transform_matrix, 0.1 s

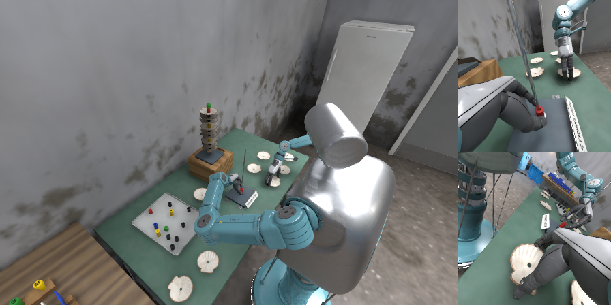R 385 -250 18, -12 3 -99, 11 99 1, 86, tips 15 -5 125, 24 96 125, 7 95 125. L 467 -31 57, -40 -29 -87, -56 83 -3, 16, tips 15 -25 124, 15 -68 126, 7 -44 71. Base. Camera 5 625 930, 51 -60 -61, -74 -67 4
right matrix: -0.987 0.109 -0.121 0.385 0.107 0.994 0.027 -0.250 0.124 0.014 -0.992 0.018; gripper: 0.086; thumb: 0.015 -0.005 0.125; index: 0.024 0.096 0.125; middle: 0.007 0.095 0.125
left matrix: -0.729 -0.558 -0.397 0.467 -0.475 0.829 -0.295 -0.031 0.493 -0.026 -0.869 0.057; gripper: 0.016; thumb: 0.015 -0.025 0.124; index: 0.015 -0.068 0.126; middle: 0.007 -0.044 0.071
base: 0.000 0.000 0.000

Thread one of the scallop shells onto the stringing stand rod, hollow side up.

right matrix: -0.986 0.118 -0.121 0.389 0.116 0.993 0.028 -0.246 0.124 0.014 -0.992 0.051; gripper: 0.071; thumb: 0.016 0.007 0.127; index: 0.023 0.086 0.127; middle: 0.007 0.093 0.125
left matrix: -0.725 -0.565 -0.394 0.480 -0.481 0.824 -0.298 -0.020 0.493 -0.026 -0.869 0.082; thumb: 0.015 -0.026 0.124; middle: 0.006 -0.044 0.073
